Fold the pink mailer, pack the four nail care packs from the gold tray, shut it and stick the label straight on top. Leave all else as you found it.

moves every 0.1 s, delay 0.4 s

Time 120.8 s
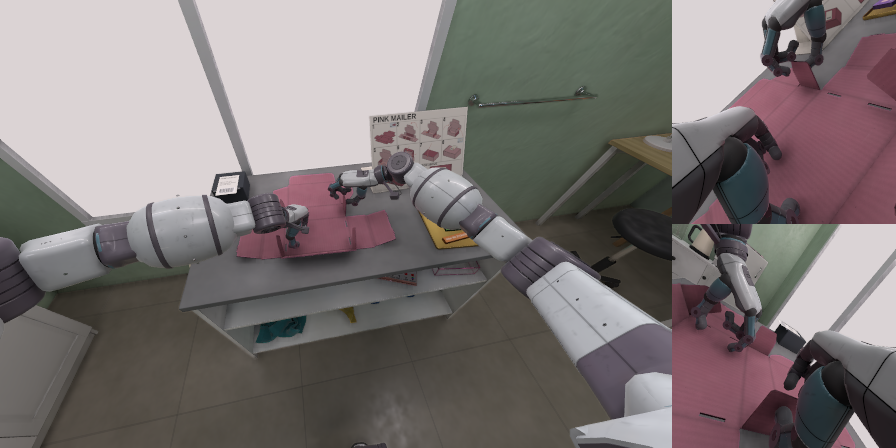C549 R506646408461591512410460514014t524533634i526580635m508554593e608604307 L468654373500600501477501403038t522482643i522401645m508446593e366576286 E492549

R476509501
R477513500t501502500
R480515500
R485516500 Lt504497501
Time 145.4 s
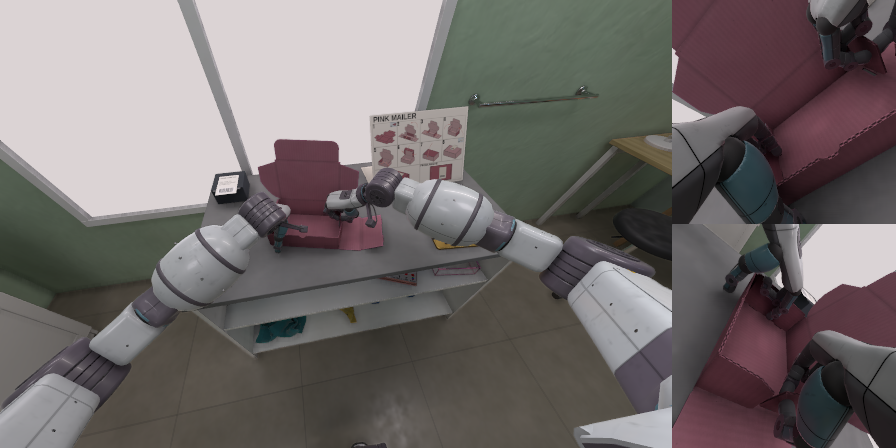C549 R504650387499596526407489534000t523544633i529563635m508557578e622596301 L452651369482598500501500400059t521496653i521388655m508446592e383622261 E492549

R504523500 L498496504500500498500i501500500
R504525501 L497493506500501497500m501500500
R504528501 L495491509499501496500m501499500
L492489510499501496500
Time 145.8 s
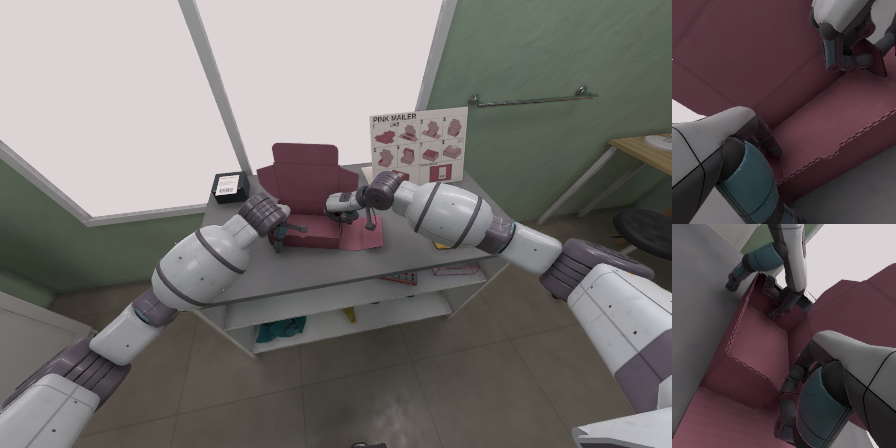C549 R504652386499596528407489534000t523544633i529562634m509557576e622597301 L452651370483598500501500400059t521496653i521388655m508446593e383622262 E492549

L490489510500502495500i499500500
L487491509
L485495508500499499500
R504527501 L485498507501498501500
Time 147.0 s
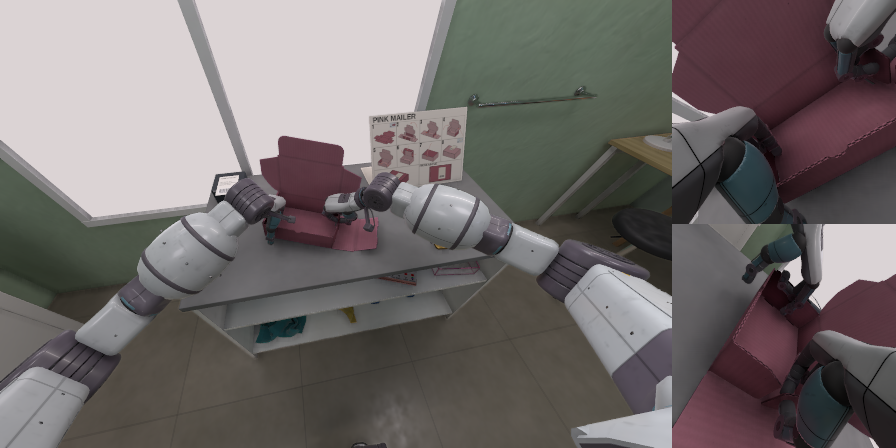C549 R503652387499596528407489534000t523543633i529563633m508556574e621598302 L447645374481598500491498400059t521496653i521388655m508445593e379618265 E492549

L488508504
L489511503m503501499
L489512503
L490512503
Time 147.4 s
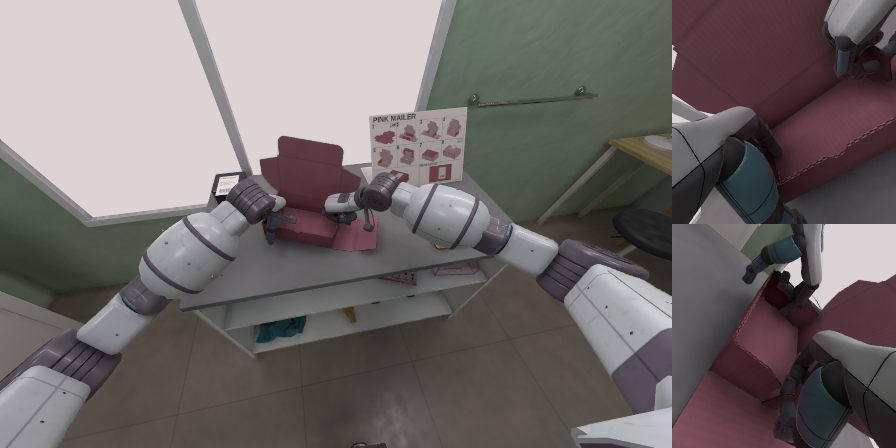C549 R502652387499596528407489534000t523544633i529563633m508556574e620598302 L447645374480598500491498400059t521496653i521388655m508445593e380618265 E492549

L491511504
L491511503m501501499
L491510503e495501493
Rt506518492 L491510503
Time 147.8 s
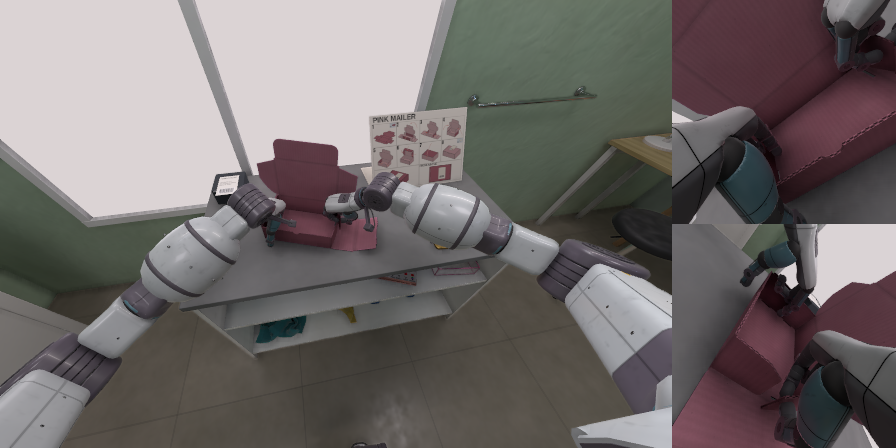C549 R503652387500596529406490534000t521542633i529561633m508557575e621598302 L446649375481598500492499400059t521496653i521388655m509446593e380619264 E492549

L492510503
L492511503
hold
Rt506518491 Lm500500499
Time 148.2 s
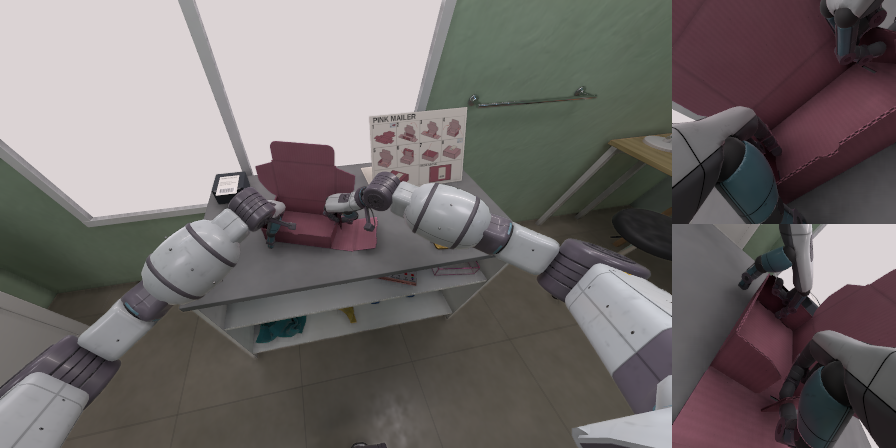C549 R503652387500596529406490533000t520541634i529561633m508557576e621598302 L446651375481598501492500400059t521496653i521388655m509446593e379619263 E492549

hold
L492510502498497497500
hold
hold
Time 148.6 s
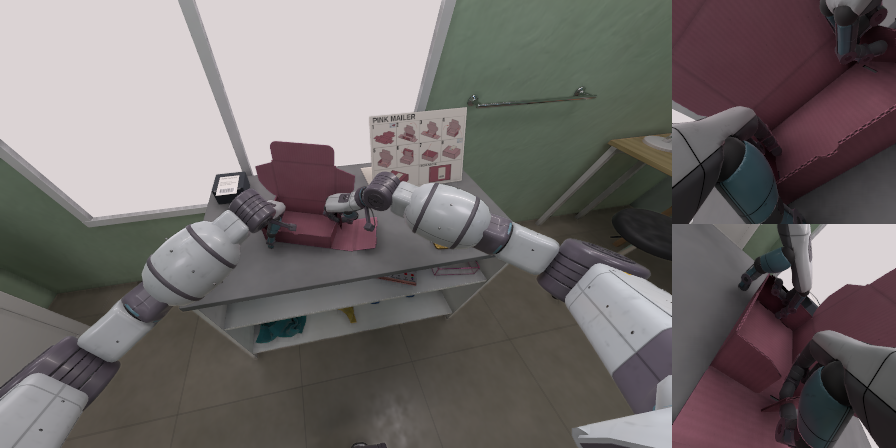C549 R503652387500596529406490533000t520541634i529560633m508557576e621598303 L445651375480598503493501400059t521496653i521388655m509446593e379619263 E492549

L493511503
L493512503496497498500
L494514504494497498500
L495516504494497498500m500500501
R504527501 L495516504495497498500
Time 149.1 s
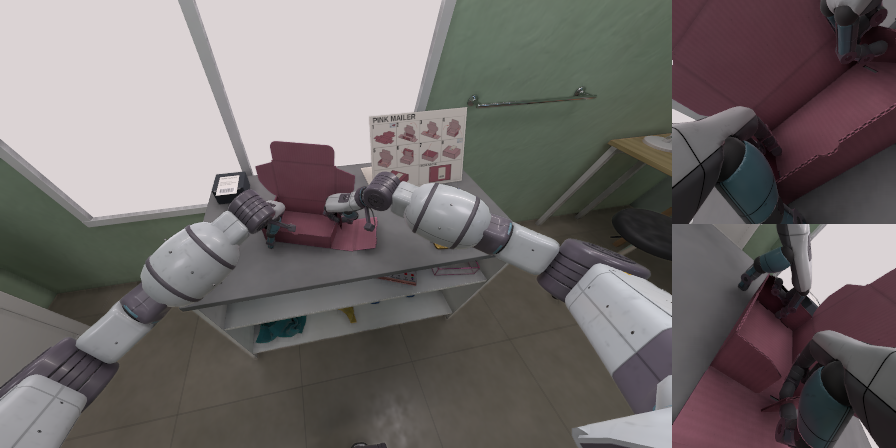C549 R503652387500596529406490533000t520541634i529560633m508557576e621598303 L445651375481598503493502400059t521496653i521388655m509446592e379619262 E492549

R504524501 L495514504495497498500
R502519501 Li501500500m500499501
R501514502
R500509502 Li501499500m500498501
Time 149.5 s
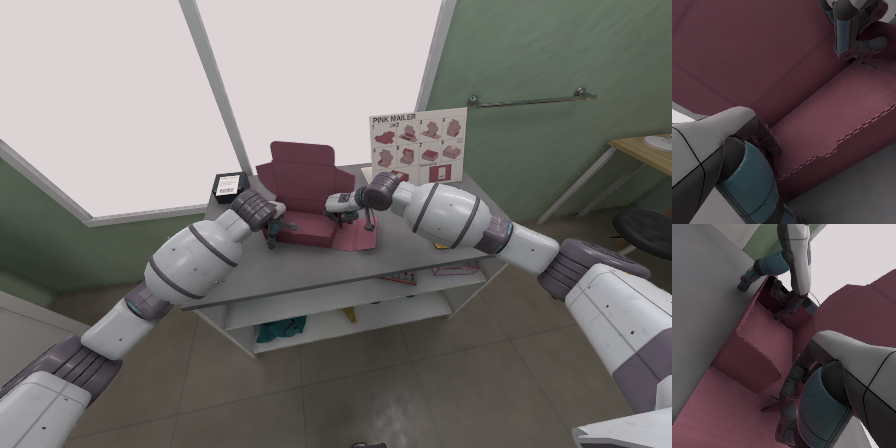C549 R503652387500596529406490533000t520541634i529560633m508557576e621598303 L446652376480598500493499400059t521496653i521388655m509447592e380619264 E492549

R500504502 L495514502m500498502
R499501502
R499500502 Li502500501
R499500502 Li502500501
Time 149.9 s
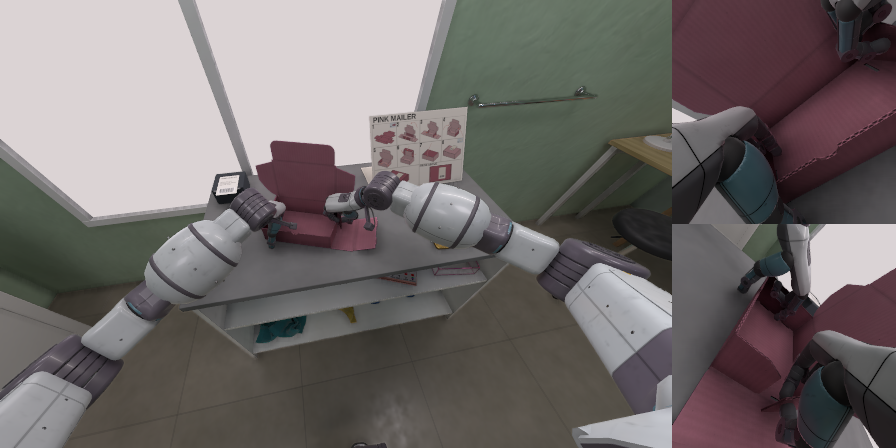C549 R503652387500596528406490534000t520541634i529561633m509557576e621598302 L446652376481598500494499400058t521496653i521388654m509447592e380620263 E492549

hold
hold
Li503501501
Rt504512494i501492495
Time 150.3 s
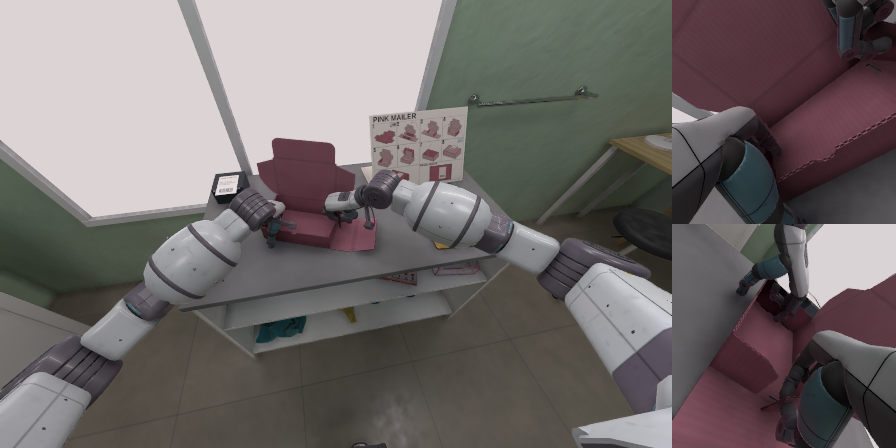C549 R503651386499596527407490534000t520542634i529561634m509557577e621598302 L445652376482598500494499400060t521496653i520387654m508445593e380620262 E492549

Rt501504498i500497498
Rt500499500i500501500 Lm500500499
Li503501500
Rt500499500i499501501
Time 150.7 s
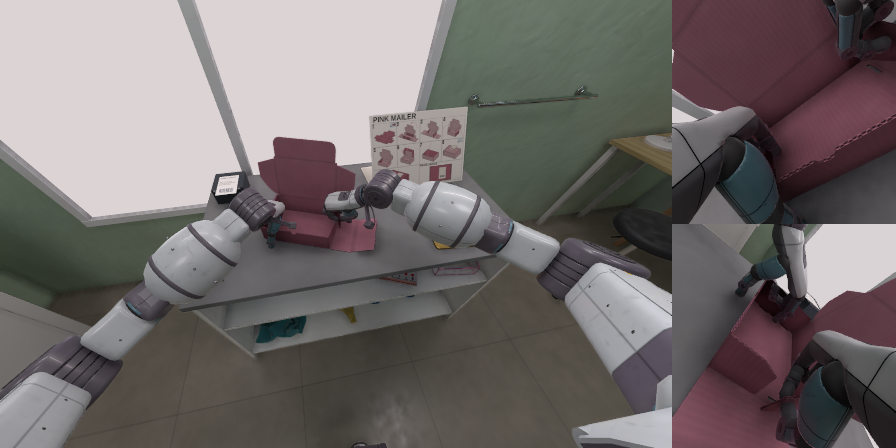C549 R503651386499596527407489534000t520542634i529561634m509557578e621598302 L445652376482598500495499400060t521496653i520387655m508445594e380620262 E492549

Rt500499500i499502501 Lm500501500
Rt500497500i499503501 Li504501501
Rt502493499i499509500m500498504
Rt503491500i498514500m500500507 Lm501500500
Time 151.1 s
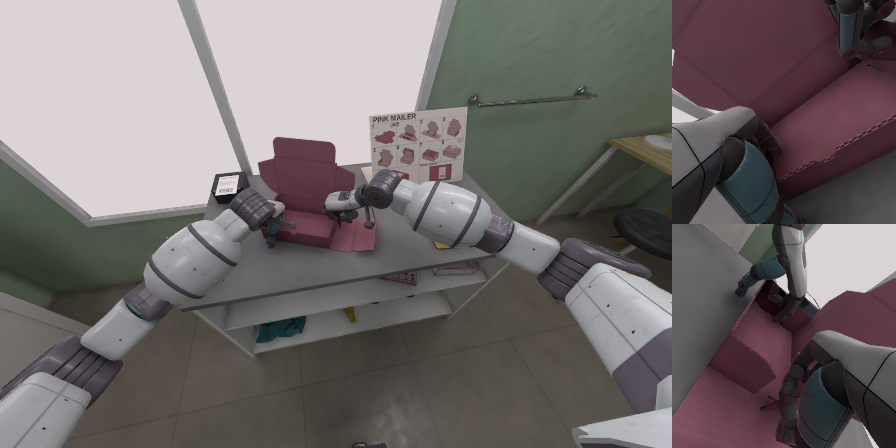C549 R503650386499596527407489535000t520541634i529562634m509556578e621598302 L445652376482598501495500400060t521496653i521387655m508445593e380620262 E492549

Rt504491501i498516501m500499513
R500505502t503491501i498514501
Rt501491500i498512500m500500510
Rt498490505i498511500m500500513 Li504502501
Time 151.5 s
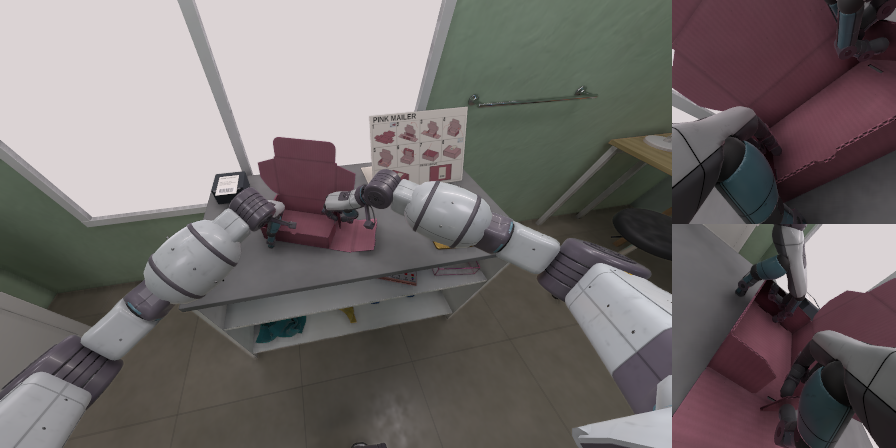C549 R503650386499596527407489535004t521537634i528568634m509555579e621598302 L445652376482598500495499400059t521496653i521387655m508446593e380620262 E492549

Rt497490511i498511504m500500513
Rt498489515i498510509m499502512 Li504503501
Rt499493511i498505508m499503511 Lm500501499
Rt499499504i498504506
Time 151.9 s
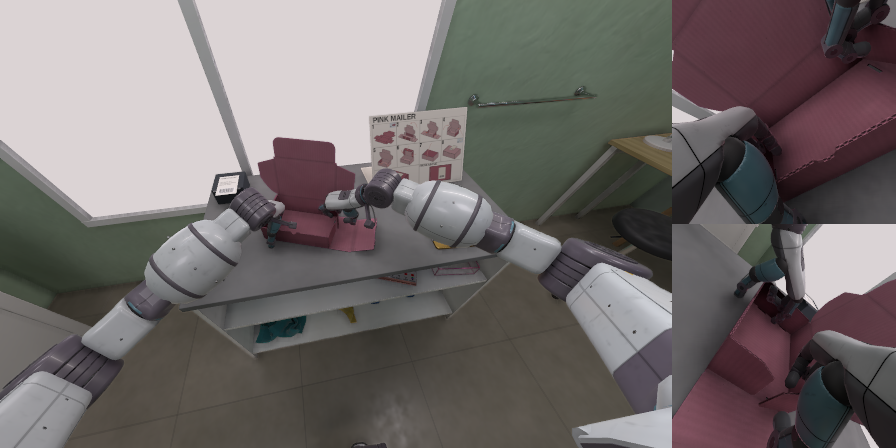C549 R503649387498596528407488535024t524525634i525586635m509554587e621598302 L445653376481598500495499400060t521496653i521387655m509445593e380620263 E492549

Rt498503499m500502507
Rt498503496
Rt502502495 Li504504501m501501499
Rm500501505
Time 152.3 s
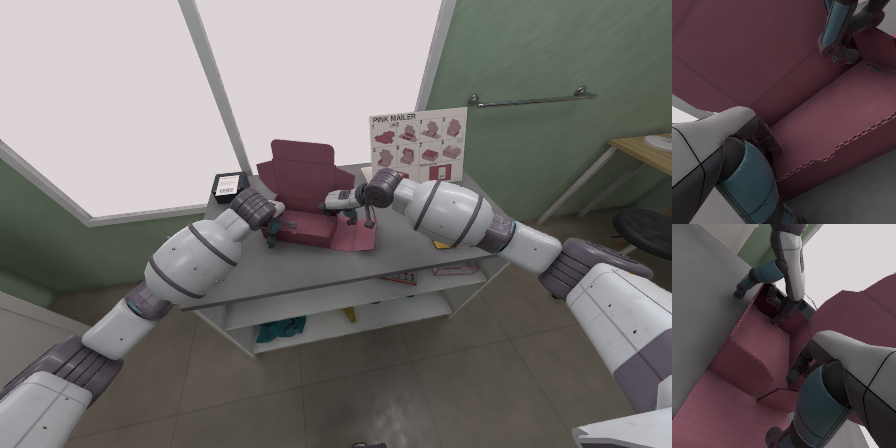C549 R503649387498596528407488534041t521513650i523597644m508554595e621597302 L445653376481598500495499400060t521496653i521386655m508445593e380620263 E492549

Rm499501504
R500511503
R500507503497501499500m499501503
R500502502497503500500m500501503 Li504504501
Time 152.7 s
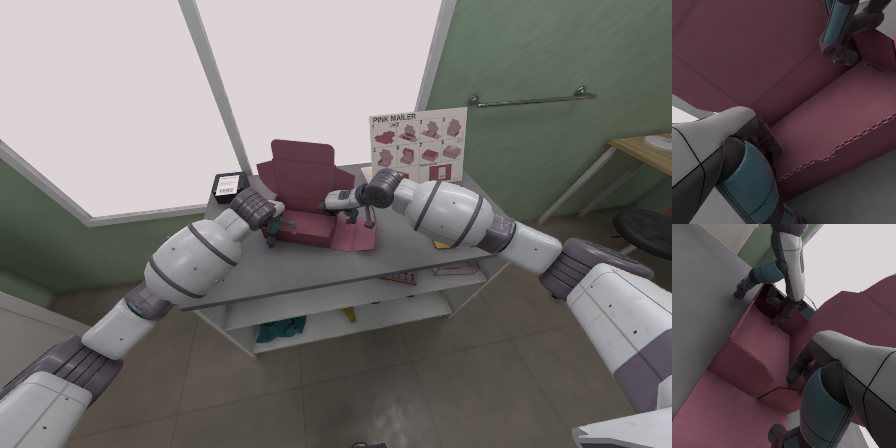C549 R503649386498596528407488534039t521517645i522599646m509554596e621597302 L445652376482598500495499400060t521496653i521387655m508446593e380620263 E492549

R499493501496504501500m500500502
R498484500496505501500
R495477500496506501500m501500497
R492479499495506501500m501500496 Li505503501
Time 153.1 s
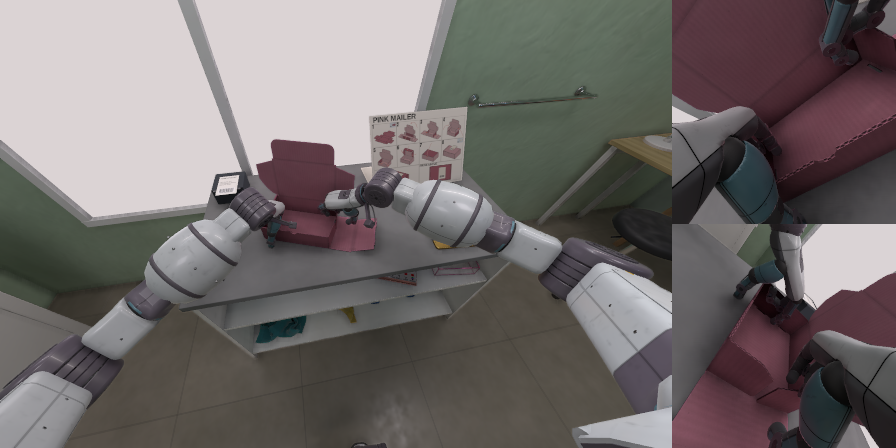C549 R503648386499596527407489536038t522518644i522599646m508554596e621597302 L445652376481598500495499400059t521496653i521387655m509446593e380620263 E492549

R482483502492508500500m500500496e484496515
R472489505490509500500e473499521
R463495507489510500500m500500499
R460501507489511500500 Lm500499500
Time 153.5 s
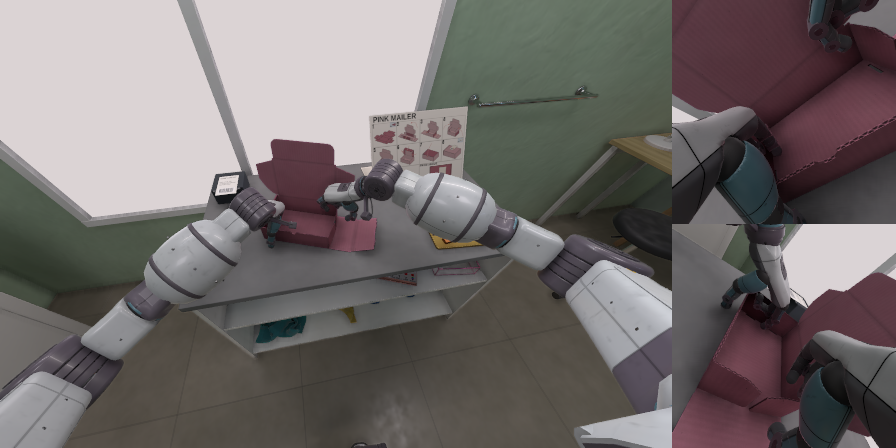C549 R502641385499598522411489544039t522518644i522599646m508555596e621596303 L445652376481598501495500400059t521496653i521388655m509446593e380620262 E492549

R465512508492510500500
R475524507495507500500
R486536505498504500500
R495540503
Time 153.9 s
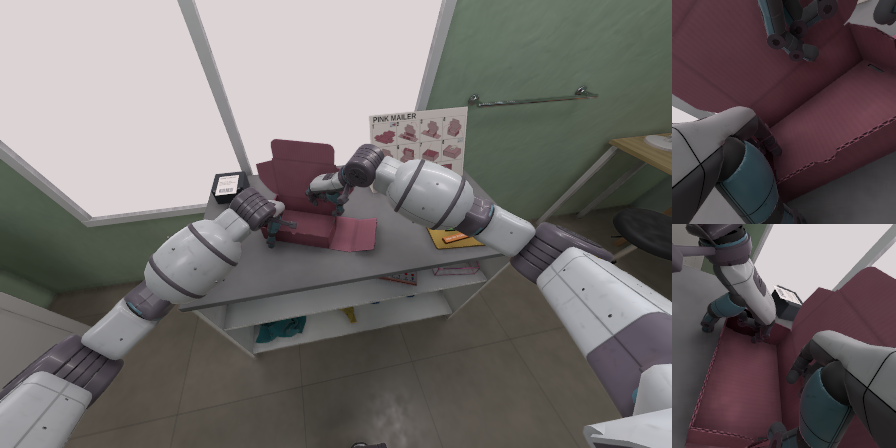C549 R487636386500600505419497559039t522518644i522599646m508555593e605597313 L445652376481598501495500400059t521496653i521388655m509446593e380620262 E492549

R499534502
R499525502
R499518502e500504497
R499516501e501502498
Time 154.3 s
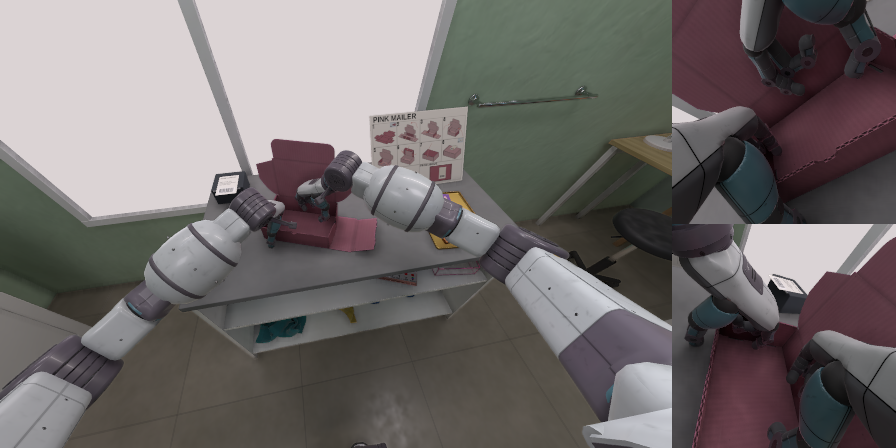C549 R480649388500600500424500564039t522518644i522599646m509555593e597603313 L445652376481598501495500400059t521496653i521387655m508445592e380620262 E492549

R500514501 Lm501500501
R500518501499500500500
R500520501
R500522501
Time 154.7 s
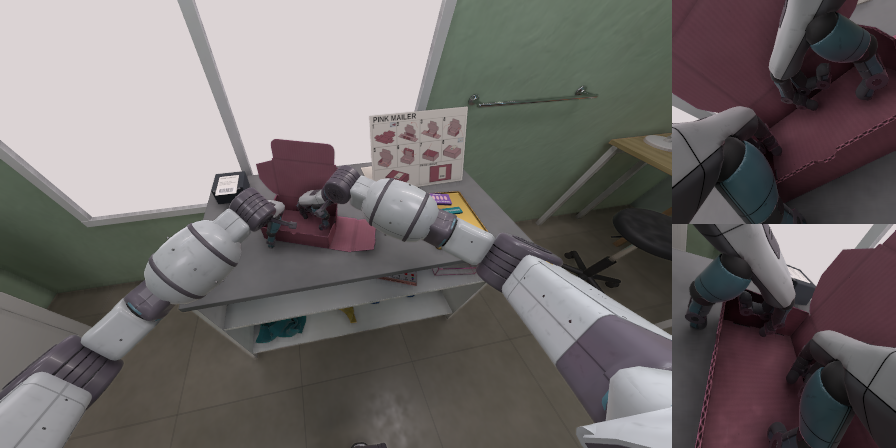C549 R480656388500600501423500564039t522517644i522599646m509555593e596605312 L445652376481598501495500400059t521496653i521387655m508445593e380620262 E492549

Ri500499500
Li505506501m500501499
R500522501500500501500t500499501i500499501
hold
hold
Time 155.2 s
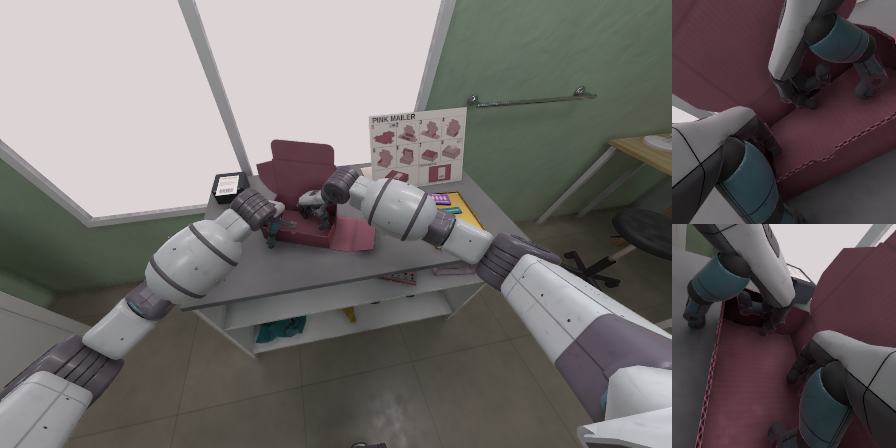C549 R480657389501600500424500565039t522518643i522599645m509555593e595605313 L445653376481598500495499400060t521496653i521386654m509445594e380620264 E492549

R500523501 L498510501496501500500i504507501
R500524501 L498505502497502501500i504507502m501501499
R500525501 L497499503498503502500
R501527501 L497494505500503503500i503506501
L496489508501503504500
L495487510500504505500i497497499
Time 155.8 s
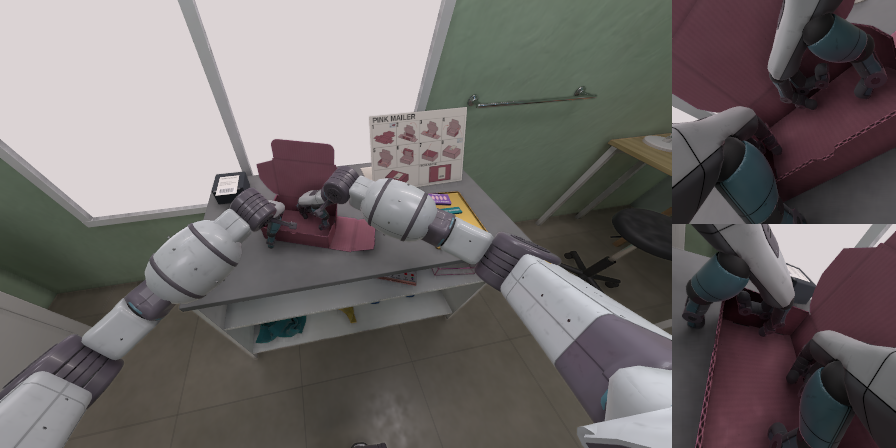C549 R480656389501600500424500565039t522517643i522598645m509555593e595605313 L445652376480598501494500400060t521496653i522387654m508445593e380620263 E492549

Rt501501502i500500502 L495488510500504504500i498494499
L495490510i497493499
L493492509499501497500i496495499m499500500
R501527500i500501502 L492496508498501493500i496496499m499499501
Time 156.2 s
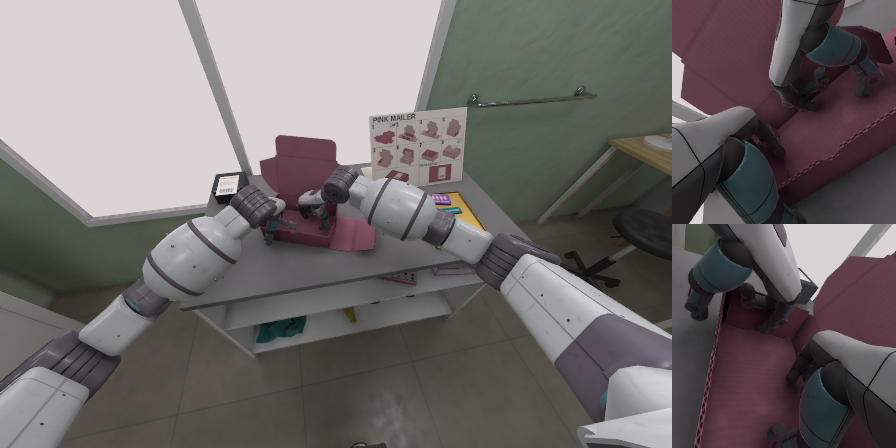C549 R480656389501600500424500565039t522517643i522598645m509555593e595605313 L444648378474597504489501401056t521496653i526394656m509446592e379618265 E492549

L491500507498500490500i495497499e491496494
Rt500503501i499502501 L490502507498499490500
L492503506499498493500i495497499
hold
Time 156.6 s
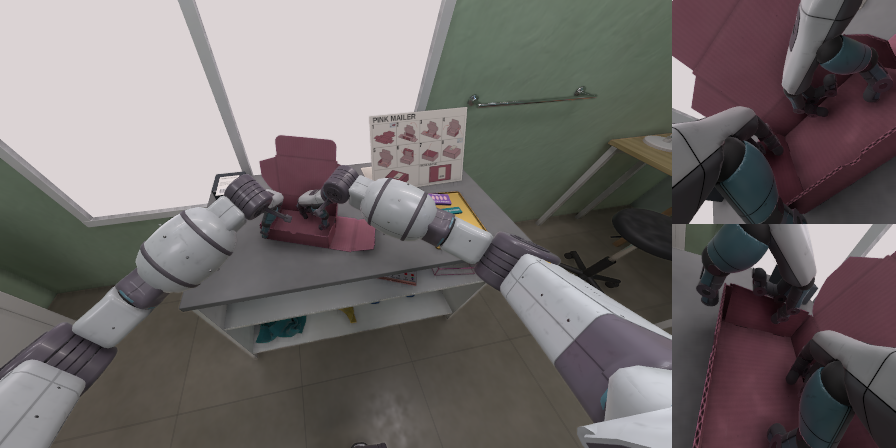C549 R480656389501600500424500565039t522516644i522597645m509555593e595605313 L442643380477597504484500401059t521496653i523388655m508446592e377614267 E492549

Ri500501501 Li495497499
Ri500501501
Li495497499
Rt501501502 L494504505499498499500
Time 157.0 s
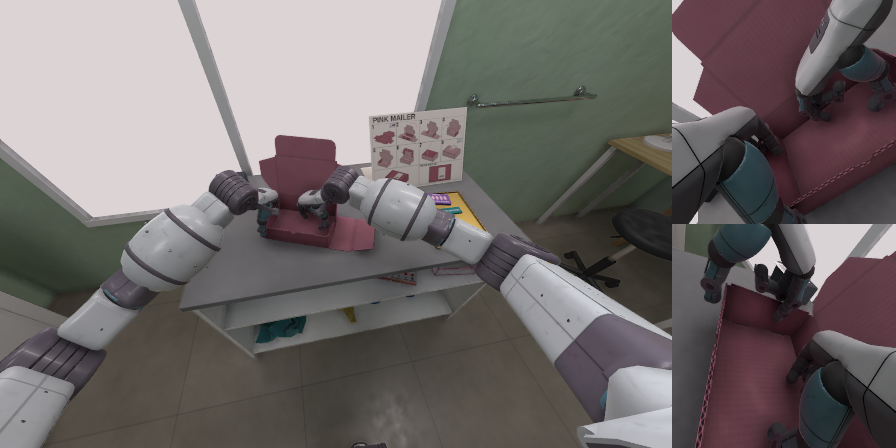C549 R480656389500600501424500565039t522517644i522599646m509555593e595606313 L441643380487599502484500401059t521496653i522388655m508445593e375614265 E492549

L493506505499498498500
Rt500501502 L492508506499498497500
Ri500500501 L491510506499498497500
Rt500500503 L491511505
L493512504
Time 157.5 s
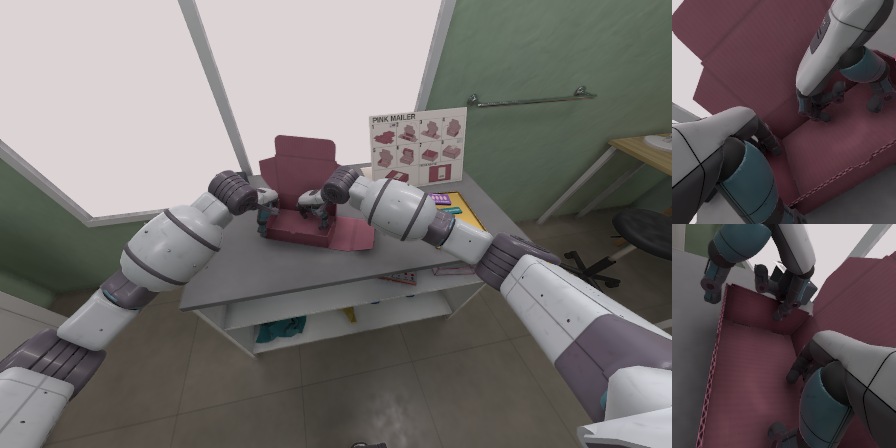C549 R479656389500600501424500565039t522518643i522599645m509555593e595606313 L441643381488599502484500401059t521496653i522387655m508445593e375614264 E492549

Rt500498503i500497501 L494513504
L495516504i495500499
Rt501496502i501495500 L495518503i496500499
Rt501495502 L495520503
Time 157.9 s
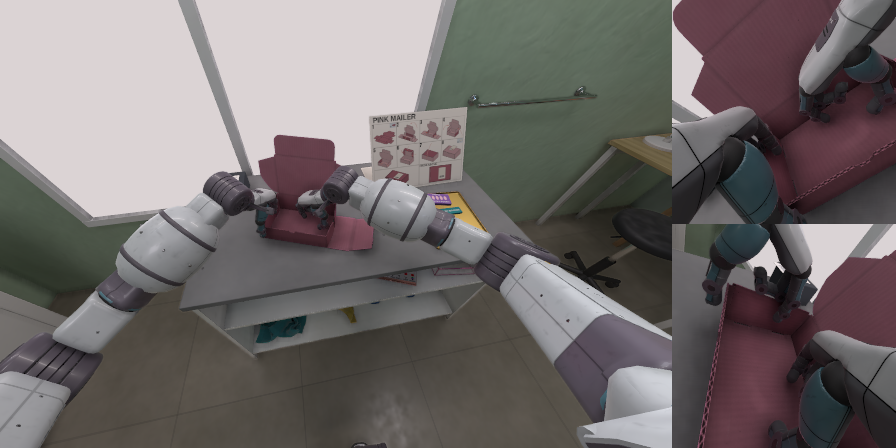C549 R479656389500600501424499565038t522520643i522601646m509555593e595606313 L440644381492600502483501401060t521496653i521386654m508445593e374614263 E492549

Ri501494500 L495521503
Rt501494503i501493500 L495522502
Lm500500501
Rt501493503i501492500
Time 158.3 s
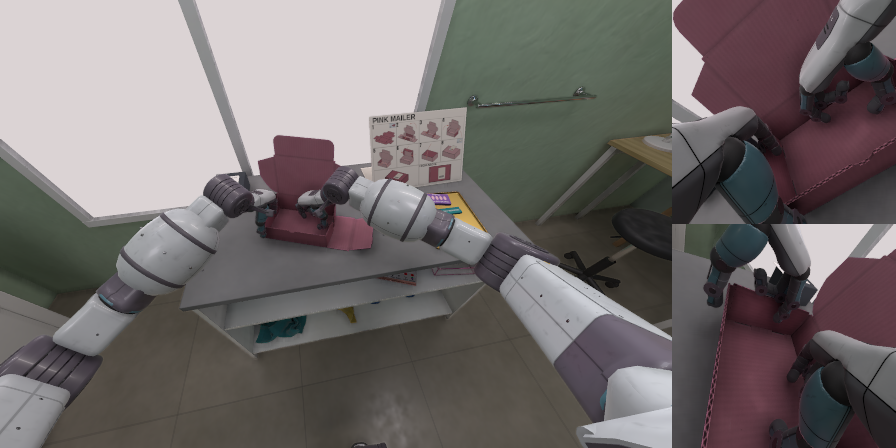C549 R479657389500600501424499565037t522521643i522602646m509555593e595606313 L440645382492600504483503401060t521496653i521387654m508445593e374615263 E492549

Ri501492500
Rt501492503 L495521502
Rt501491503i501493500
Lm500501502
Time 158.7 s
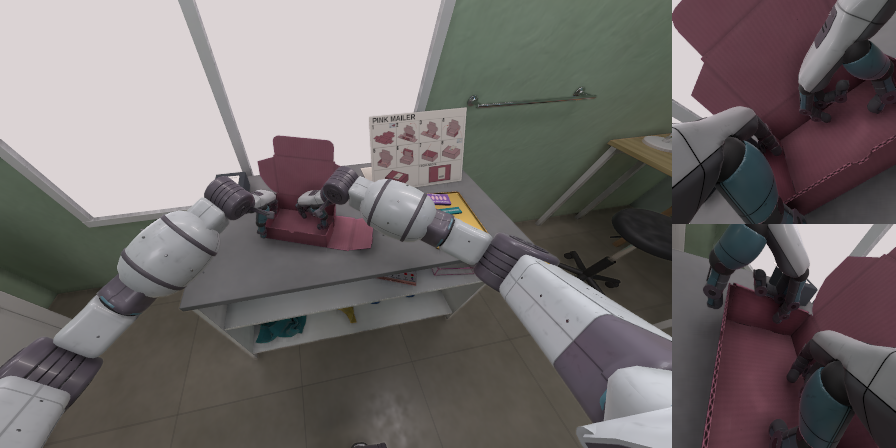C549 R479657390500600501424499565036t522521643i522601645m509555593e595606313 L440645382491599506483504401059t521496653i521387654m508445592e374616262 E492549

hold
Rt500490502 L496518502i495499500
L496515502
L498510502495499499500i496499500
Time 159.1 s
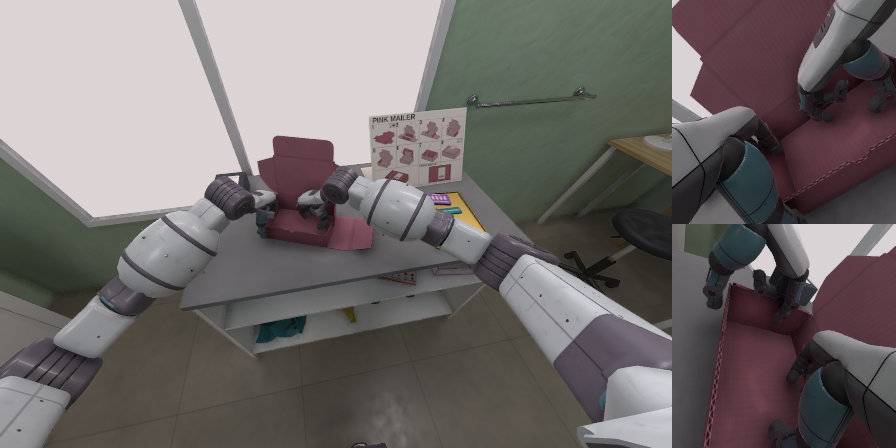C549 R479657390500600501424499565036t522520643i522598645m509555593e594606313 L440645382491599506483504401059t521496653i521387654m508446592e374616262 E492549

Ri500496501 L499503501495500499500m500500502
Ri500497501 L501495501496500498500
Ri500498501 L503487501497499497500
Rt500494502i500499501 L503480503498498494500m500500499
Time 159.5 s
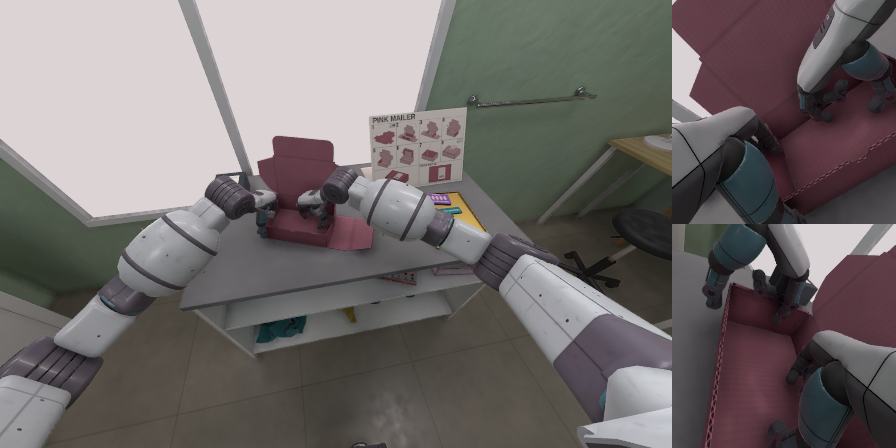C549 R479657390500600501424499565036t522519643i522597645m509555593e595606313 L440645382491600505483503401059t521496653i521388655m509446593e374615262 E492549

Ri500500501 L501478505498496491500i500501500
R506526497499498500500i500501502 L499482506498493488500i502501500
R508525497499497500500t500495502 L498486506498491486500e499501497
R511524496499495499500t499495501i500501501 L499493503498491487500
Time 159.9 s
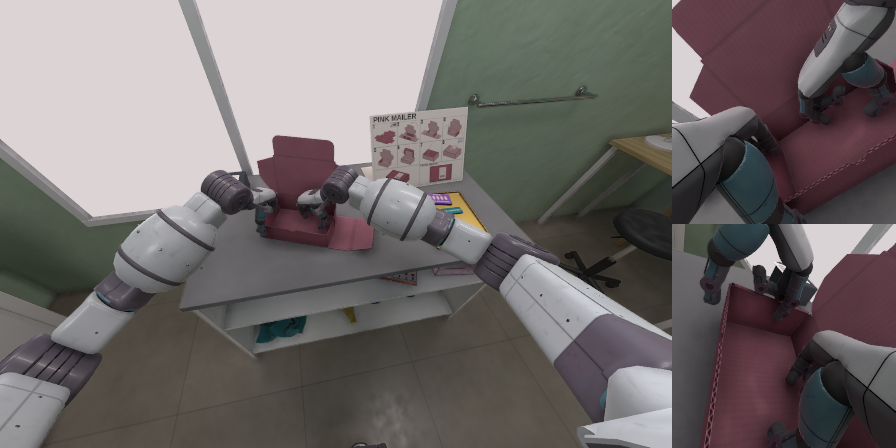C549 R479656389500600501424499565037t523517643i523595645m509555593e595606312 L441642380494600501482500402059t521496653i519386655m509446594e375614263 E492549

R514524495499494499500 L500499500499491490500i501500500
R515524495499494499500t497492502i500499501 L502503498499491491500
R516523495498494498500t496491502 L502502498499492492500
R517523495498493498500i500495501 L503502496500491492500
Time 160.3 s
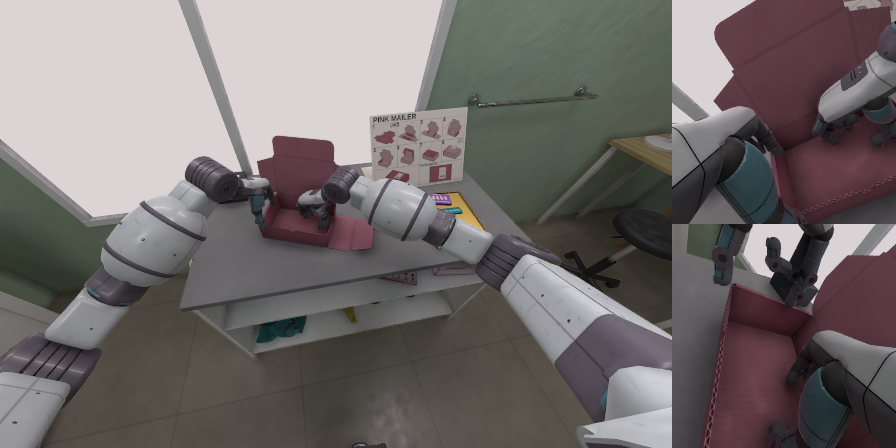C549 R480656389499600501423499563036t524519642i522597645m509555593e596605312 L442632381511599500492501400059t521496653i520387655m509446593e374614263 E492549

R517523495498492498500t495491502 L503503495501490492500
R517523495498492498500t496491501i501493501 L504504494500491493500
R517523495498492498500 L503503495500491493500
R517523495498493498500t497492501i501492501 L503503495501490492500
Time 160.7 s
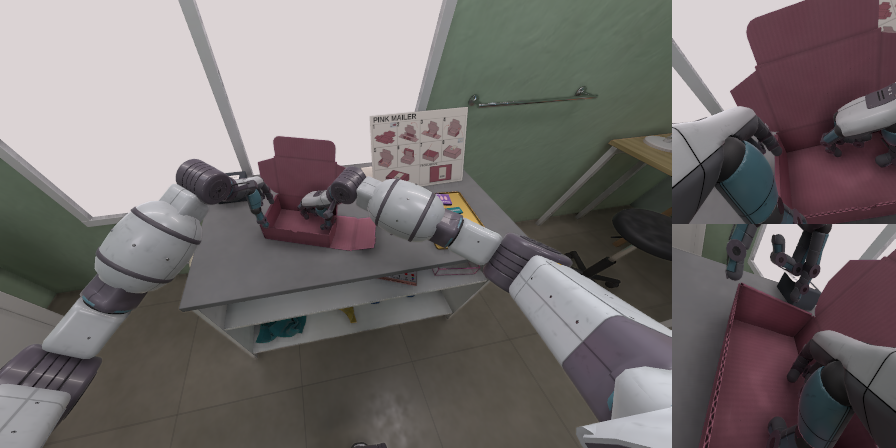C549 R483657388498600502418497557036t524522642i522602645m509555593e600604311 L443631380526597501504500400059t521496653i521387655m509446593e375617259 E492549

R517523495498493497500t497494501i501491500 L502503495502490493500
R516523494498493497500i501490500 L502502495502491493500
R516523495497493497500i501488500 L501502496502491493500
R515523495497493497500t499496501i502488500 L498503498503490491500
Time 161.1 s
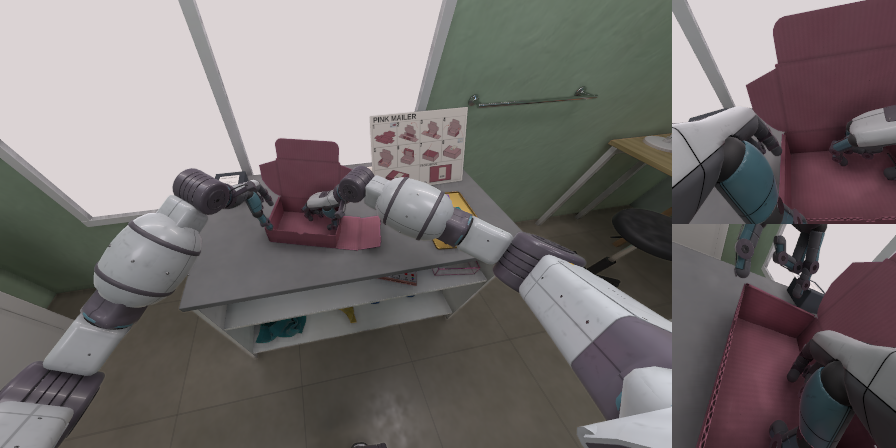C549 R488657386498600502412497548039t522519641i522603646m509555593e605602310 L445631377536593507519500402059t521496653i521387655m509446593e377622253 E492549

R513523496498494497500t499495501i501488500 L493502501504490489500
R511523496i502488500 L491503503504492490500
Ri502487500 L492503505503494492500
Rt499495501i502487500 L495502505
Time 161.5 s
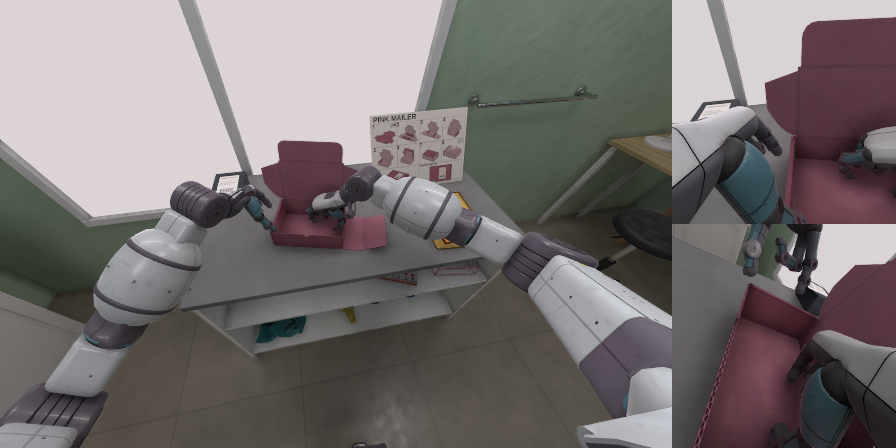C549 R492657385497600502408497540041t520517641i522602645m509555593e608601309 L446631374545588516533500406059t521496653i521387655m509446593e379628246 E492549

Ri502486500
Rt499495501 L500502503500500500500
Rt499495501i502486500
Rt499495501
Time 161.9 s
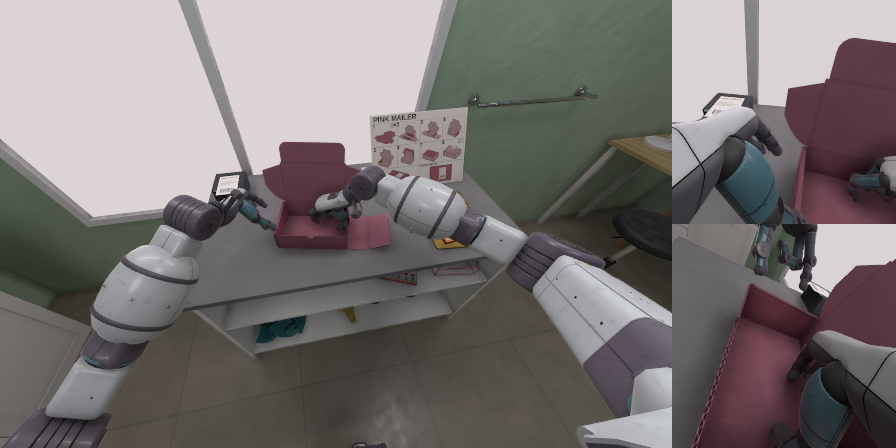C549 R494657384497600502407497536041t521516641i522601645m509555593e610601309 L443630375555579527544500410059t521496653i521387655m509446593e382633238 E492549

Ri502486500
Rt500495501
R506523498 L500504508500502500500
R506524498t500495501 L499505517500505500500e495493511
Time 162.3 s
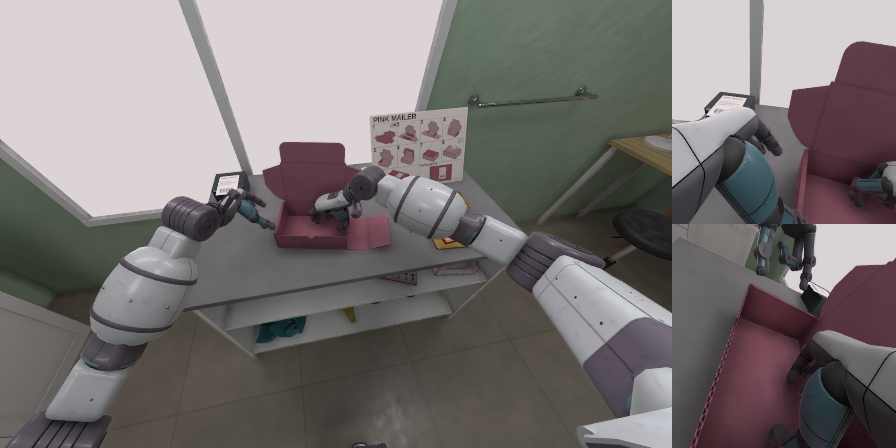C549 R494657384497600502407496536042t521515641i522600645m509555593e609601308 L442630375555579527545500411059t521496653i521387655m509446593e382633238 E492549

R505524498t500495501i502488499 L496507527500507500500e494488520
R505525498t500495501 L495508535500509500500
R505526498t500494501 L497507536500508500500
Rt499497501i501490500 L500502533500504500500
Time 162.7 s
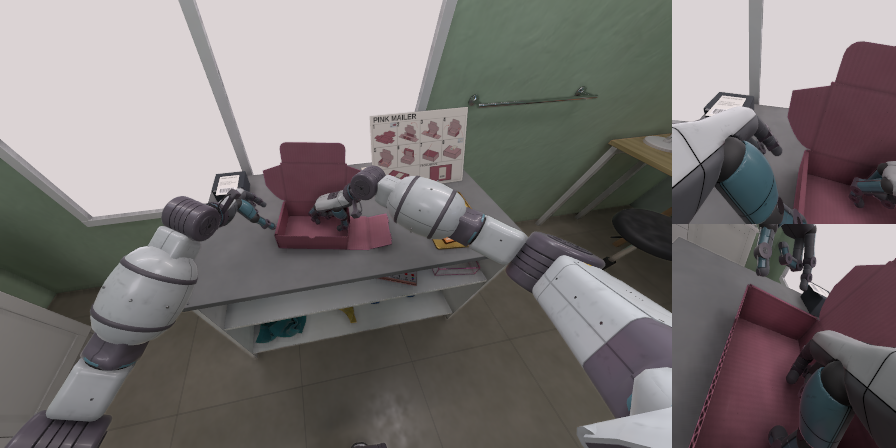C549 R494657385497600502407496536043t521513641i522598645m509555593e609601309 L442631377556578526543500410059t521496653i521387655m509446593e381631240 E492549

Rt499494502i501491501 L506496525
Rt499498501i501492501 L510490516500500501500
Rt500494502i501493502 L510488504
R506526497t500498501 L508489494500500500500
